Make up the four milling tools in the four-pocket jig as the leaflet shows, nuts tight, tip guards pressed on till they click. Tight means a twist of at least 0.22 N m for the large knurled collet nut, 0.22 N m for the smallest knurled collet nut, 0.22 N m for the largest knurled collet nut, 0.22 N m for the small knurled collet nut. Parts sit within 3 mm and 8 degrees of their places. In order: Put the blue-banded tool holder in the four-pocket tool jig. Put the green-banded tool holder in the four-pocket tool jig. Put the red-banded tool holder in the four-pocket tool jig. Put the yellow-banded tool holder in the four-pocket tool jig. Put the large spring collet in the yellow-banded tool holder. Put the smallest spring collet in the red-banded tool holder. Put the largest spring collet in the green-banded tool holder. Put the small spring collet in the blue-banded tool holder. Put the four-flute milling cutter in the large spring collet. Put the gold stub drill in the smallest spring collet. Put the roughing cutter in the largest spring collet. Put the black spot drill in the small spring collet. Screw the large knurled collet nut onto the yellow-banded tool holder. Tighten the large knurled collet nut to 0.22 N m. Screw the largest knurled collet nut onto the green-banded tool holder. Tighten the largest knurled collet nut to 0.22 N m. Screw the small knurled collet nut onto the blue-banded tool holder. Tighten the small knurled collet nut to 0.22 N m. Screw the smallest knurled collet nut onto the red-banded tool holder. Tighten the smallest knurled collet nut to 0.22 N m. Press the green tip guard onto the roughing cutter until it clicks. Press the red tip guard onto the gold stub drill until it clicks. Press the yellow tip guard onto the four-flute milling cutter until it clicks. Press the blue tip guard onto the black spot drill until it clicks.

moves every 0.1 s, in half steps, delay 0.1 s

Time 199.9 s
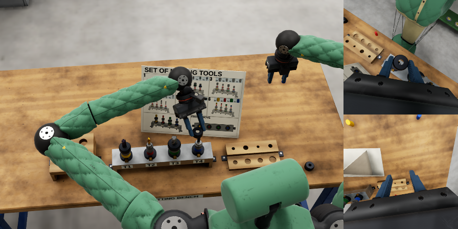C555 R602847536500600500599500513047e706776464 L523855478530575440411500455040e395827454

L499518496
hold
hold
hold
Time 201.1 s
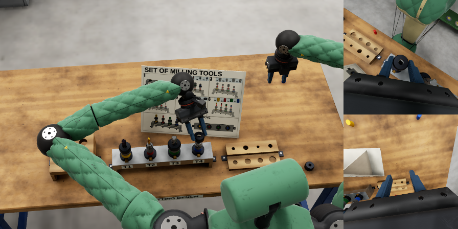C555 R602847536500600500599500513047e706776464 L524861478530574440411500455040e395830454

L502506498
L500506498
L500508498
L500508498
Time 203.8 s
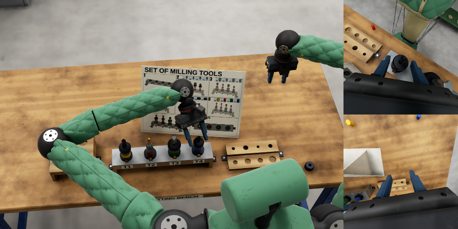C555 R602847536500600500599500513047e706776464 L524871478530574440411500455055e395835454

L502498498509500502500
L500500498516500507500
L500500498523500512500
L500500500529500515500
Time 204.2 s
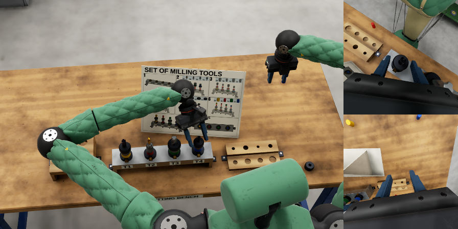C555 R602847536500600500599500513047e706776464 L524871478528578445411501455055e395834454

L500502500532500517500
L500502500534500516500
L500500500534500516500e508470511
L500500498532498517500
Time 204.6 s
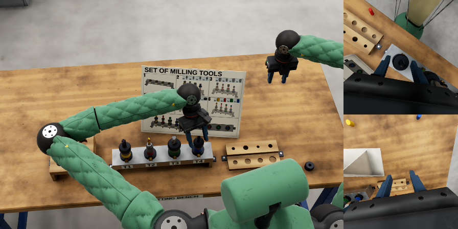C555 R602847536500600500599500513047e706776464 L524872478518592465411500455055e396828455

L502498498530488517500
L502500500523474514500
L500498502514452508500
L500498500507430505500e492492491
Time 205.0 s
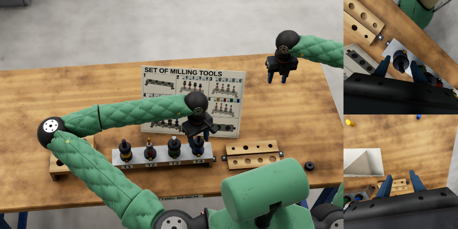C555 R602847536500600500599500513047e706775464 L524872478509599486416500446055e397822457

L500496500503420504500
L502496500502418502500
L502496500502418502500e495490495
L500498500500418502500
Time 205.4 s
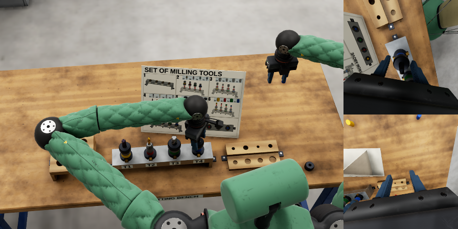C555 R602847536500600500599500513047e706776464 L524872479511599495459500409055e396820455

L500498500500418502500
L500498498498418502500e503494504
L500498498498418502500
L500496500499416504500
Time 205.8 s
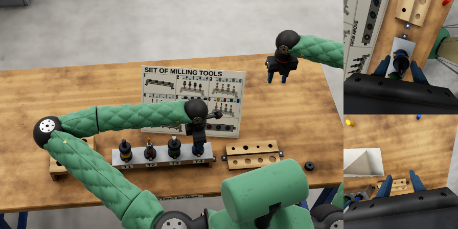C555 R602847536500600500599500513047e706776464 L524872479510599502520500402055e396817454

L498496500499418504500e510490512
L498498498498416502500
L499498496498418500500
L499498496498418500500e514494512
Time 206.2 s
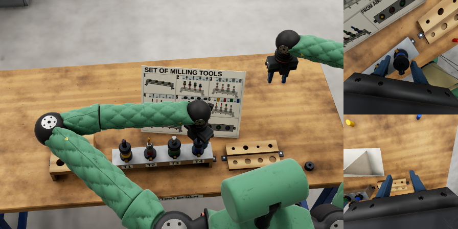C555 R602847536500600500599500513047e706776464 L524872479505600506575500434055e397815456

L498498498498418502500
L500496498496418501500
L501498496496418501500e508494511
L499498496498416500500
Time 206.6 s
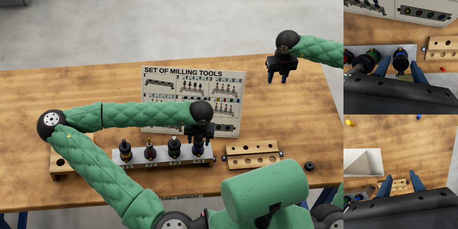C555 R602847536500600500599500513047e706776464 L524872479501600505600500491055e399813458

L499496496498418498500
L499496496498418498500e503496504
L500498498498418498500
L500498498498416498500
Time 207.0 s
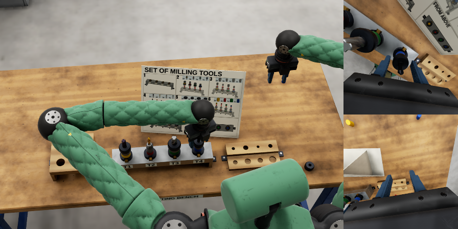C555 R602847536500600500599500513047e706776464 L524872479499600503586500551055e400811459

L501498496497422496500e500500500
L501498496497432496500
L499498496500448498500
L500498498500462500460
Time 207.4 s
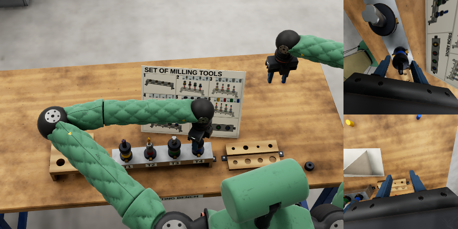C555 R602847536500600500599500513047e706776464 L524872479500600500543500590055e400810458

L500496498500480500460
L500498498500494500460
L500498498500500500490
L500498498500502500490
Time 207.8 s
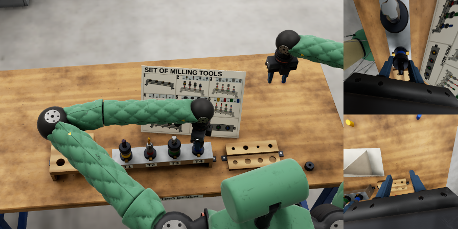C555 R602847536500600500599500513047e706776464 L524872479500600500526500597040e400810458

L500498498500500500490
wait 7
L500500498
hold
hold
L500500498500546500500
L500500498500592500500e503512504
L500500498500608500500
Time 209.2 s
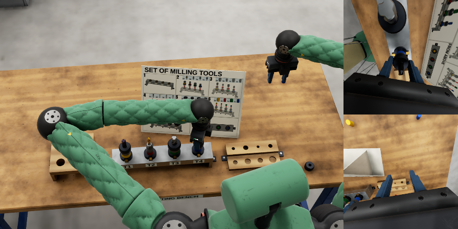C555 R602847536500600500599500513047e706776464 L524872478500600500538500592040e400810458

L500500498500606500500e503512504
L500500498500608500500
L500500500500608500500
L500500500500606500500e505512505
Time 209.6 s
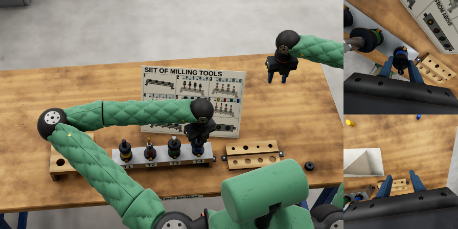C555 R602847536500600500599500513047e706776464 L524872478500600500594500534040e400812458

L500500498500610500500
L500500498502610500500
L500500500502606500500e503514504
L502500500502606500500
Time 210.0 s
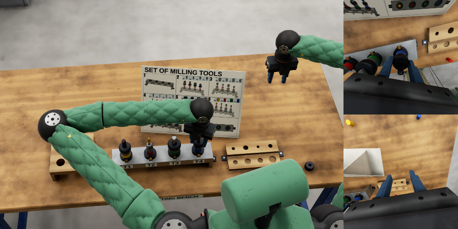C555 R602847536500600500599500513047e706776464 L524872478500600500589500455040e400815458

L502500500502608500500
L502500500502608500500e505516505
L502500498502608500500
L502500498502610500500e505508503
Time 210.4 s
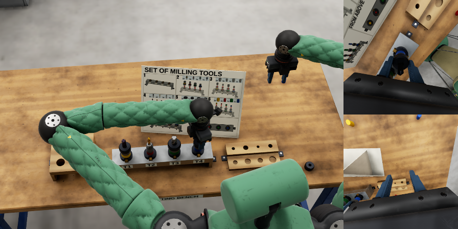C555 R602847536500600500599500513047e706776464 L524872479500600500530500405040e400816459

L502500498502610500500
L502500498502608500500
L502500498500608500500e501512504
L502500498500610500500
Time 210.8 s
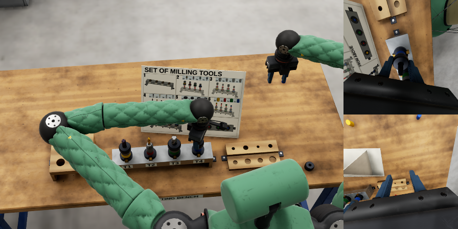C555 R602847536500600500599500513047e706776464 L524872479500600500451500413040e400818459

L502500498500610500500
L500500498500606500500e500512502
L500500498500610500500
L500500498500608500500
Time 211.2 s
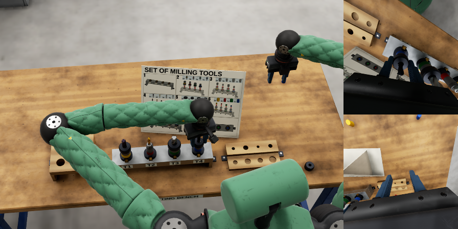C555 R602847536500600500599500513047e706776464 L524872479500600500403500477040e400819459

L500500498500608500500e503514504
L500500498500606500500
L500500498500608500500e500512502
L500500498500608500500
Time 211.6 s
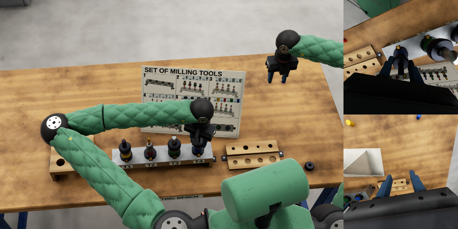C555 R602847536500600500599500513047e706775464 L524873479500600500417500556040e400822459

L500500498500600500510e500514502
L500500498500560500509
L500500498500520500500
hold
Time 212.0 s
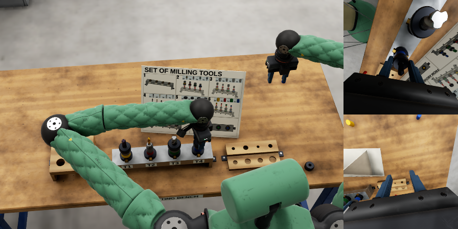C555 R602847536500600500599500513047e706776464 L524873479500600500470500595049e400823459

L500498498500492500500
L500498498500454500500
L500496498500412500500e500492500
L502496498500394500500
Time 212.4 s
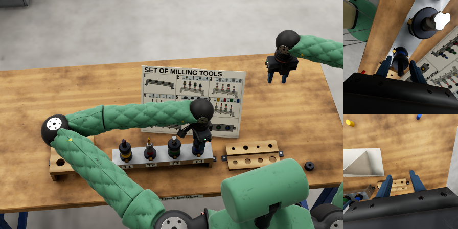C555 R602847536500600500599500513047e706776464 L524873479500600500457500590049e400823459

L502496498500392500500
L500498498500392500500e500496500
L500498498500392500500
L499496496500392500500
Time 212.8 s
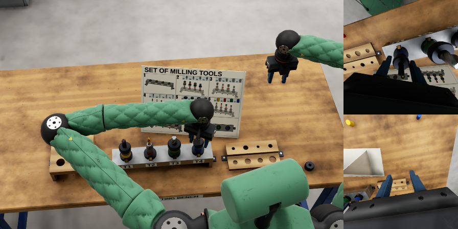C555 R602847536500600500599500513047e706776464 L524873479500600500405500530049e400821459

L500496498500392500500e498498500
L500498498500392500500
L500498498500390500500e502498502
L500498498500390500500
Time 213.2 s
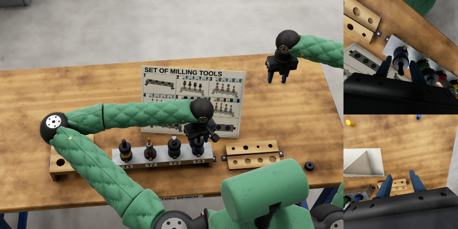C555 R602847536500600500599500513047e706776464 L524873479500600500413500450049e400819459

L500498498502392500500e500496500
L502498498502394500500
L502496498500390500500e505494503
L500498498500390500500
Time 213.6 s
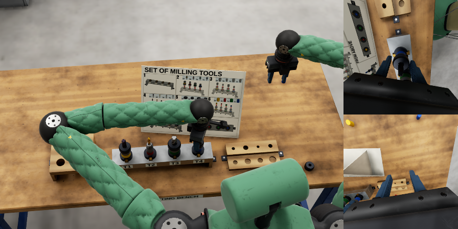C555 R602847536500600500599500513047e706775464 L524873479500600500478500402049e400818459

L500498498500392500500e500494500
L500498498500390500500
L500496498500392500500
L499498496500392500500e500494500
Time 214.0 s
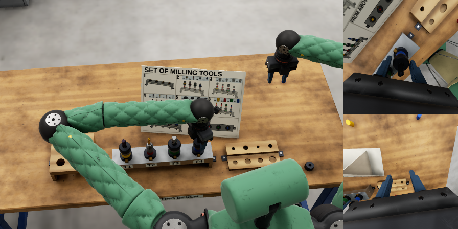C555 R602847536500600500599500513047e706776464 L524873479500600500558500419049e400816459

L500498498502394500500
L500498498502392500500
L500496498500390500500e502494502
L500496498500390500500
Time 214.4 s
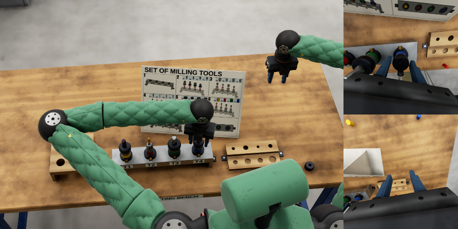C555 R602847536500600500599500513047e706776464 L524873479500600500599500487049e400814458

L502498498500392500500
L502500498500390500500e503496504
L500498498500392500500
L500496498500390500500e502494502
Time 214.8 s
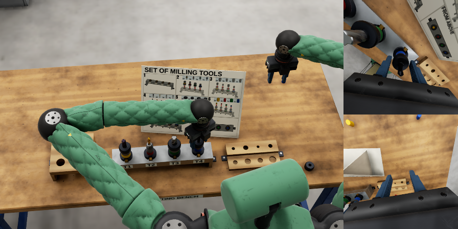C555 R602847536500600500599500513047e706776464 L524873479500600500576500565049e400812458

L500496498500400500500
L500496498500440500500
L500498498500478500500
hold
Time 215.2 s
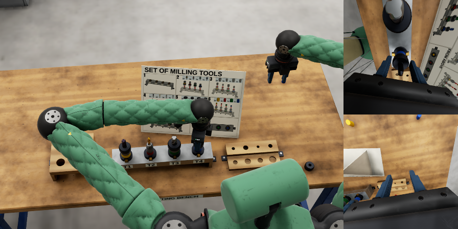C555 R602847536500600500599500513047e706776464 L524873479500600500518500598049e400810458

L500498498500500500460
L500498498500502500460
L500498498500500500460
L500498498500500500490
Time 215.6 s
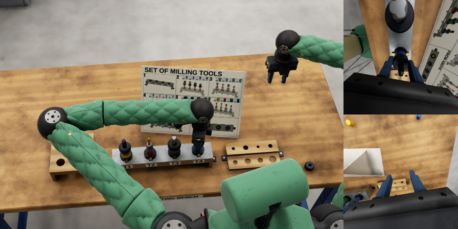C555 R602847536500600500599500513047e706776464 L524873479500600500516500599040e400810458

L500498498500500500490
L500498498500500500490
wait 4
L500498498500546500500e500504502
L500498498500592500500
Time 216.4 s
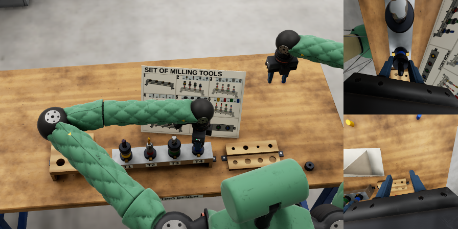C555 R602847536500600500599500513047e706776464 L524873479500600500521500598039e400810458

L500498498500606500500e501516504
L500498498500608500500
L500498498500610500500e503510504
L500498498500606500500
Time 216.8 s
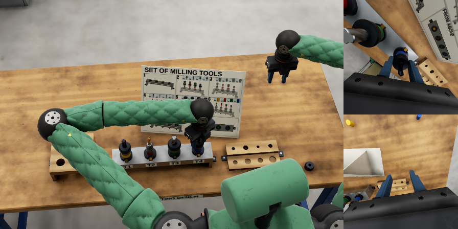C555 R602847536500600500599500513047e706776464 L524873479500600500586500551039e400812458

L500498498500608500500
L500498498500610500500e501516504
L500498498500610500500
L500498498500606500500e503510504
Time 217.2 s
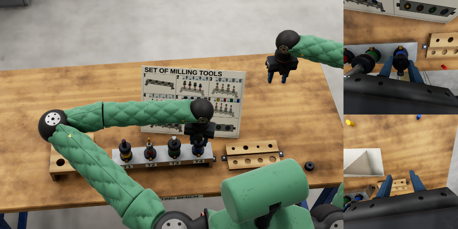C555 R602847536500600500599500513047e706776464 L524873479500600500596500471039e400814458

L500498498502608500500
L500498498502610500500
L500498498500608500500e503510504
L500498498500608500500
